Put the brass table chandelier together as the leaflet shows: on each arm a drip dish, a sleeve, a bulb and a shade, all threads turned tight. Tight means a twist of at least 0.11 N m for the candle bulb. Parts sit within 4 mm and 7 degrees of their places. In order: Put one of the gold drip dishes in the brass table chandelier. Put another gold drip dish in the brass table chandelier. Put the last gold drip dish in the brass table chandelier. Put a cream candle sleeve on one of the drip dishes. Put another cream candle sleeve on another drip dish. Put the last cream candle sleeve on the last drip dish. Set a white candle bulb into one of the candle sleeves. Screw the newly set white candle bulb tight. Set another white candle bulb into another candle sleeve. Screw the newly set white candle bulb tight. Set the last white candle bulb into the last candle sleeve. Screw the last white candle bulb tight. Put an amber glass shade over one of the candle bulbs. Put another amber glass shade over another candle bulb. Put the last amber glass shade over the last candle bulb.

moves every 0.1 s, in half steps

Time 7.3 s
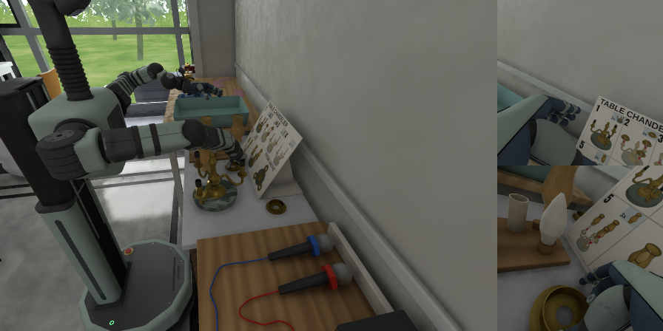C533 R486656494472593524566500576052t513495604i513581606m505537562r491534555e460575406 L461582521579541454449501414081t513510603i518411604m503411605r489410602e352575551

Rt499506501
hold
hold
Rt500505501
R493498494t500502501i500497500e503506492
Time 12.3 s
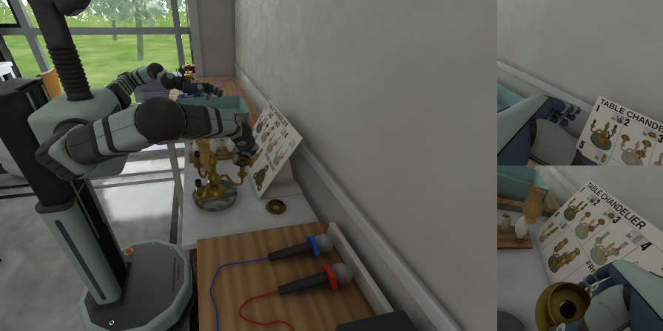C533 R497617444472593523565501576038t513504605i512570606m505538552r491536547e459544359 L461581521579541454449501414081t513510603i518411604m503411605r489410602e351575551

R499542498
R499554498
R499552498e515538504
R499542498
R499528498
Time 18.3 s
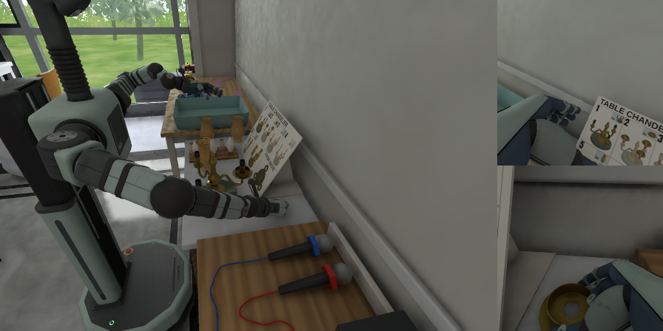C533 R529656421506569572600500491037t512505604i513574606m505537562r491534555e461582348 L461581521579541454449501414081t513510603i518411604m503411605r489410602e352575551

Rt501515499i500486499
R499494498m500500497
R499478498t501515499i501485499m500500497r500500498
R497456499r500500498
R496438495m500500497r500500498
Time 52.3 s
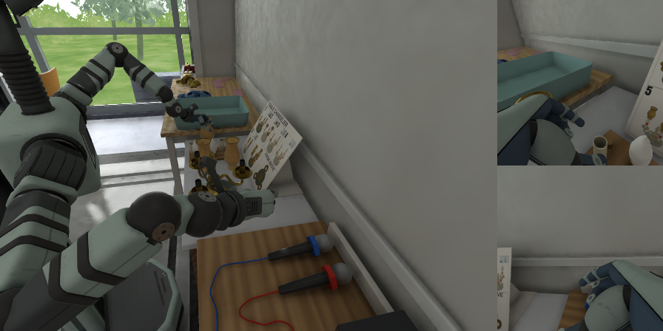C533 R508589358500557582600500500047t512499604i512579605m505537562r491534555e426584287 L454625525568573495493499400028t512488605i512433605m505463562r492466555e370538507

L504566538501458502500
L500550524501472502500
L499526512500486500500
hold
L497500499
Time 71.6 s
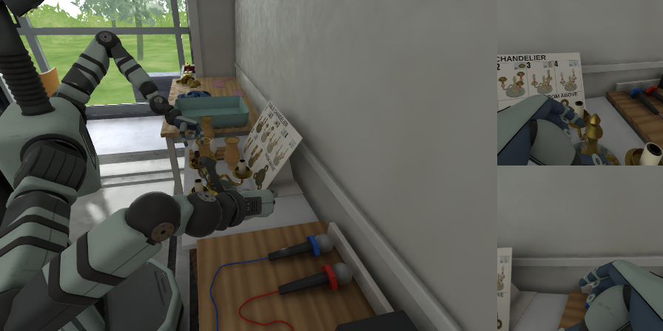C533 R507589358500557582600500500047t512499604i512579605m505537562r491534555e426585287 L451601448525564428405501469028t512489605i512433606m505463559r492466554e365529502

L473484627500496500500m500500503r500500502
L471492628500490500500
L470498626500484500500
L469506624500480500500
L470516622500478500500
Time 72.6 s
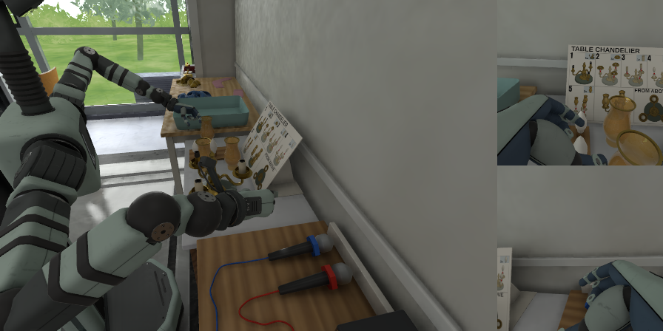C533 R507589358500557582600500500047t512499604i512579605m505537562r491534555e426585287 L437611511547564439420501440028t512489605i512433606m505463562r492466555e335545514

L477586590500474500500
L481586577500478500500
L484580565500482500500
L487562548500488500500
L490544531500492500500
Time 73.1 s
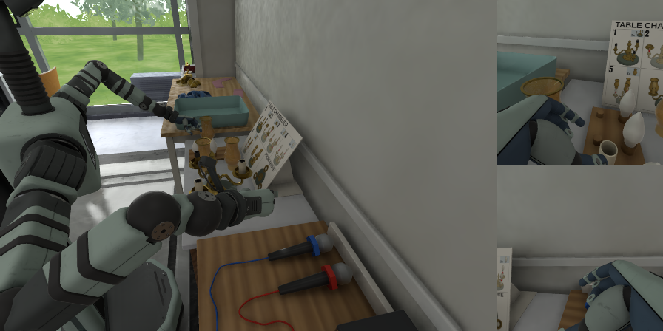C533 R507589358500557582600500500047t512499604i512579605m505537562r491534555e426585287 L433632530556564448432500427028t512489605i512433606m505463562r492466555e338558519

L495522513
L497506503
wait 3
L499498498
hold
hold
L499498498
hold
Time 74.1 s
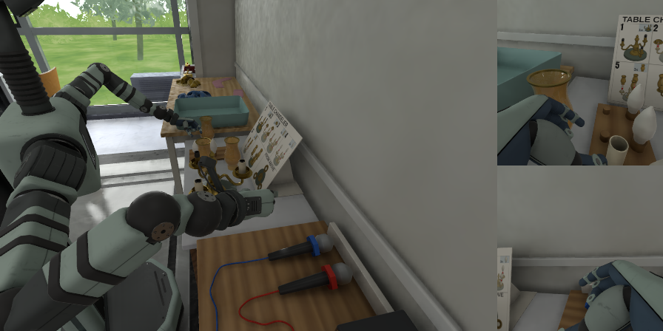C533 R507589358500557582600500500047t512499604i512579605m505537562r491534555e426585287 L433635532557564449433500426028t512489605i512433606m505463562r492466555e340559519

hold
L507508490
L514516483
L520524477
L522526477
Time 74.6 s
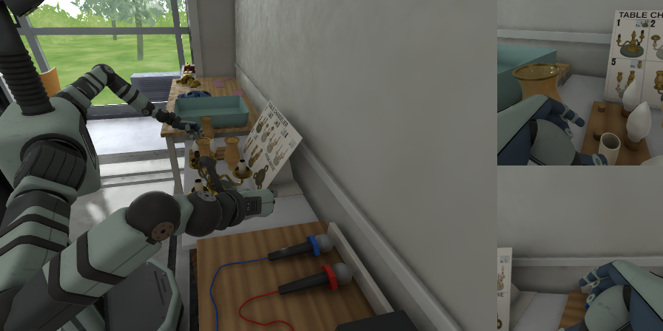C533 R507589358500557582600500500047t512499604i512579605m505537562r491534555e426585287 L436639528557564449433500426028t512489605i512433606m505463562r492466555e343561520

L525530473
L525530473
L520524477
L515516484
L507508492
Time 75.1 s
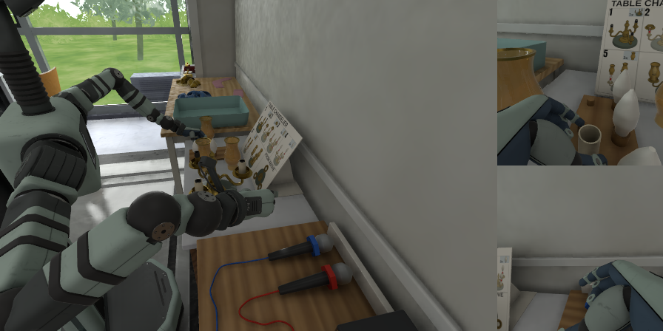C533 R507589358500557582600500500047t512499604i512579605m505537562r491534555e426585287 L442645523557564449433500426028t512489605i512433606m505463562r492466555e352564520

hold
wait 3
Lt500498500i500502500
Lt500494500i500506500
Lt500491500i500509500
Lt500489500i500511500
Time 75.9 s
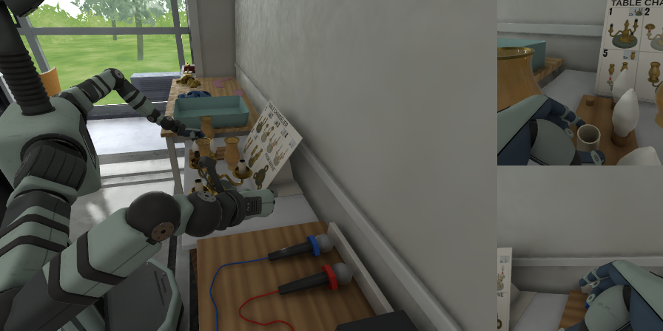C533 R507589358500557582600500500047t512499604i512579605m505537562r491534555e426585287 L442646523557564449433500426022t512484605i512437606m505463562r492466555e352565520

Lt500490500
Lt500496500i500507500
Lt500499499i501506498
Lt501495498i502510497m500500498r500500498
Lt501491498i502511497m500500497
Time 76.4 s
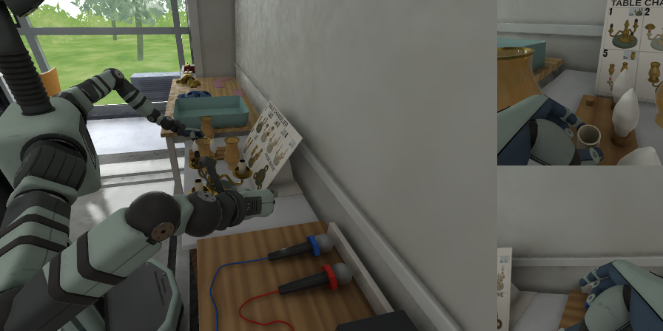C533 R507589358500557582600500500047t512499604i512579605m505537562r491534555e426585287 L442645523557564449433500426014t512481605i513445605m505463561r492466555e352565520

Lt501489498i501508498r500500497
Lm500500497
L497494499t501491498i501508498m500500497r500500498
L497474499r500500498
L498448496500502500500
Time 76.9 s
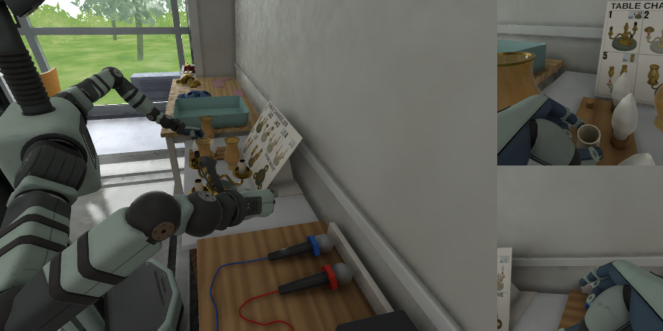C533 R507589358500557582600500500047t512499604i512579605m505537562r491534555e426585287 L442642523557564449433500426014t513480605i513445606m505463557r492466551e351563520

L502420486500512500500t501491498i501509498m500500498r500500498
L504398476500522500500e467446491
L506384466500530500500m500500498r500500498
L508382461500534500500m500500498r500500498
L512392448500536500500
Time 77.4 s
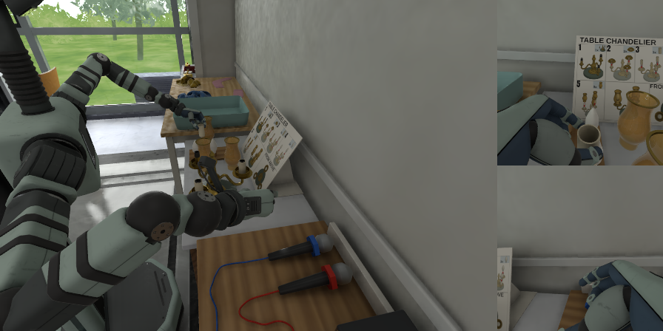C533 R507589358500557582600500500047t512499604i512579605m505537562r491534555e426584287 L444615515544564437418501443014t513480604i513445606m505463554r492466549e344549517

L513408437500536500500
L514432425500534500500m500499498r500499499
L518454415500534500500
L521476398500536500500
L522492386500536500500
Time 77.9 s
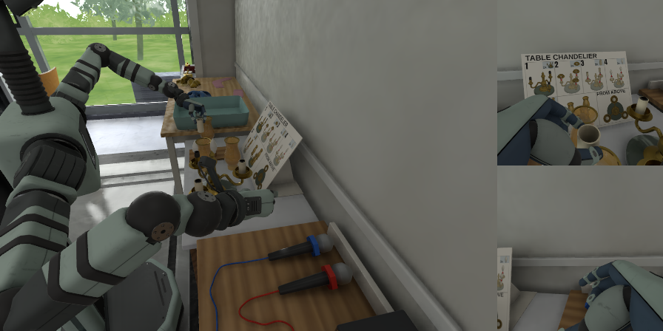C533 R507589358500557582600500500047t512499604i512579605m505537562r491534555e426584287 L448602492522564427404500471014t513480604i513445606m505462552r492465547e349540513

L522498386500532500500r499499499
L519498397500526500500
L513500419500518500500
L507498444498512501500
L503498472
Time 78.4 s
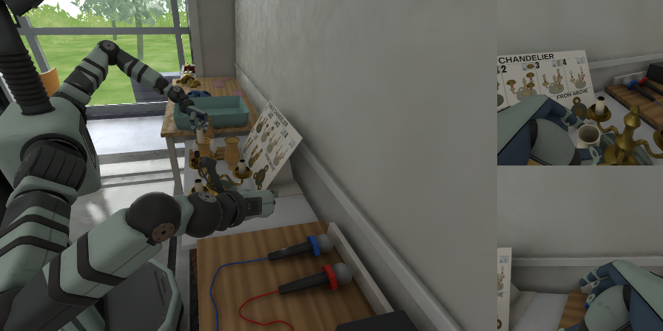C533 R507589357500557582600500500047t512499604i512579605m505537562r491534555e426585287 L452602471508564424401500489014t513480604i513445606m505462552r491464547e361537509

hold
hold
hold
hold
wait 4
L490502478502500499500
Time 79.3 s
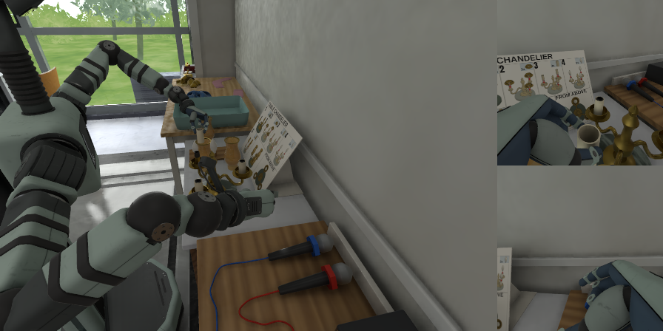C533 R507589358500557582600500500047t512499604i512579605m505537562r491534555e426585287 L452602470508564424401499489014t513480604i513445606m505462552r491464547e362537509

L484506455504500498500
L482512447504500498500
L485518458
L491522476502500499500
L497522493
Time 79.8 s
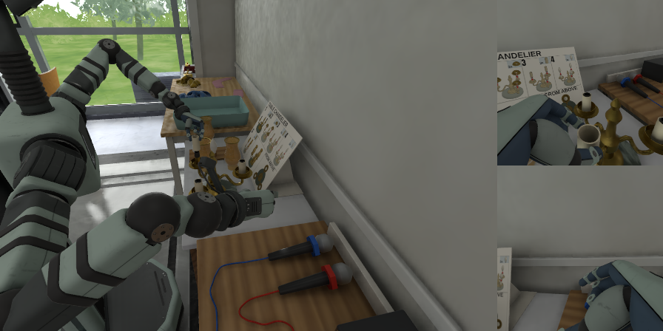C533 R507589357500557582600500500047t512499604i512579605m505537562r491534555e426585287 L449606460508566425401501489014t513480604i513445606m505462552r491464547e364536507

L497518499
L496514502
L496508502
hold
hold
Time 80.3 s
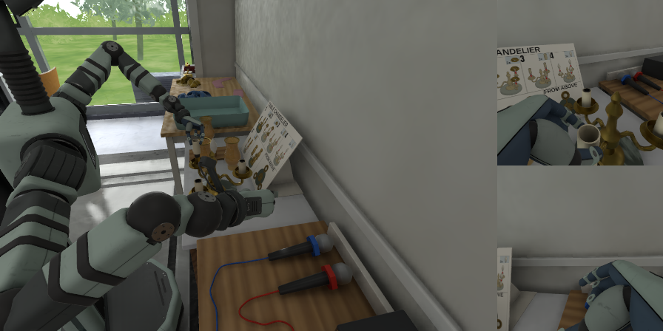C533 R507589358500557582600500500047t512499604i512579605m505537562r491534555e426584287 L449609460509566425401501489014t513480604i513445606m505462552r491464547e365537508

hold
L497520499
L497542499
L497554499
L498550501
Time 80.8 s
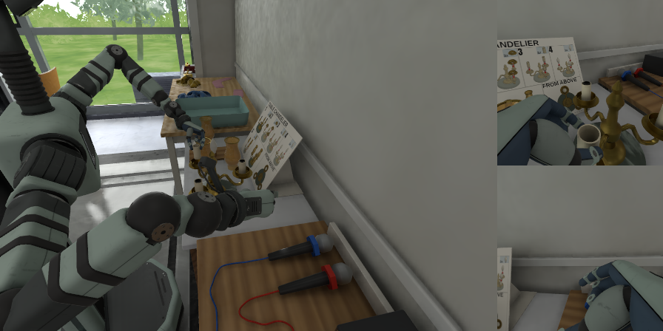C533 R507589358500557582600500500047t512499604i512579605m505537562r491534555e426584287 L449616460508566425401501489014t513480605i513445606m505462552r491464547e368541509

L496540502
L498528501
L497514499
hold
hold
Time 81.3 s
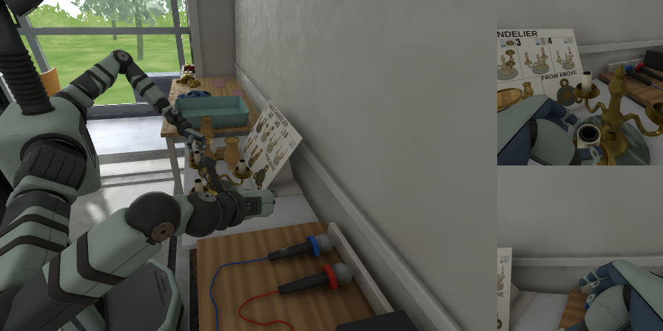C533 R507589358500557582600500500047t512499604i512579605m505537562r491534555e426584287 L449623460509566425401501489016t513481605i512444606m505462552r491464547e371545510

Lt500495499i500504499
Lt500501500i500501500
Li500499500
L497498503t500501500
L496482515t500501500i500499500
L496464530t500499500
L499458545506498504500t500503500i500497500
L502464556515498509500t500506500i500492500m500501503r500501503
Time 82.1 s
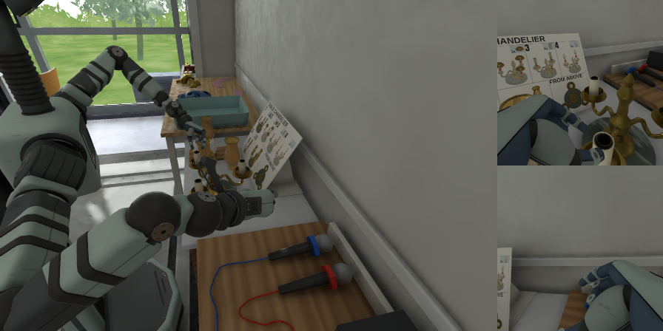C533 R507589358500557582600500500047t512499604i512579605m505537562r491534555e426585287 L449616467508568427401499489018t513483605i513442606m505462552r491464547e367542510

L511476572528498513500t500509500i500489500m500502506r501502505
L519490588537496518500t500511500i500488500m500501507r501502506
L524496601548494524500t499511500i500489500m500501506r501501505
L525500607555494528500t499509500i500491500m500500504r500500504
L524508605555494530500t500505500m500500503
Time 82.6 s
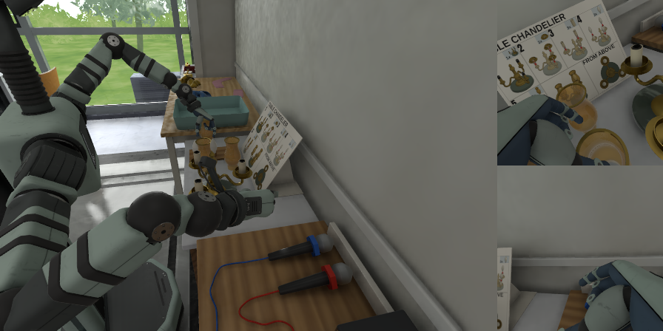C533 R507589358500557582600500500047t512499604i512579605m505537562r491534555e426584287 L454616493494591459403485482040t512497605i512426606m505464561r492466554e372530499

L524522601553494529500t500501500
L520538587545494526500r500500501
L516546572536496521500
L509544553526496514500
L505534535518498510500
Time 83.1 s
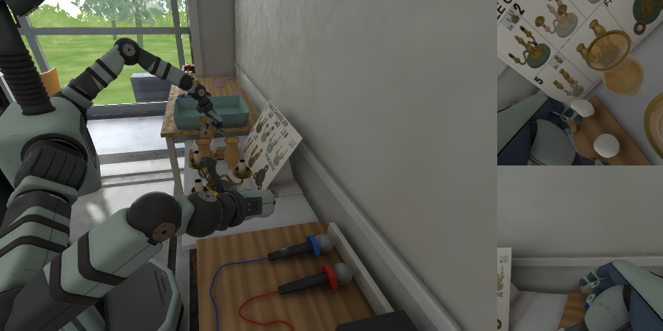C533 R507589358500557582600500500047t512499604i512579605m505537562r491534555e426585287 L459625513476597489408474471041t513497605i512424606m505464562r492466555e390533489

L501518517
hold
hold
hold
L498500501m500500501
Lt500503500i502496500m499499510
